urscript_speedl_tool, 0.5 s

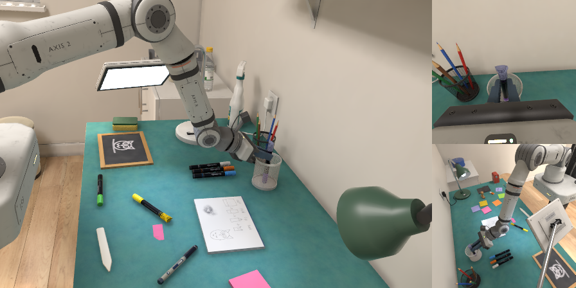R 208 537 961, 86 42 29, 31 1 -95, 14. Camera 647, 4 47 88, 100 -9 0

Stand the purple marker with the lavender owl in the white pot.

speedl(in_tool([0.002, 0.000, -0.001, 0.00, 0.01, 0.00]), a=5)
rq_move(177)
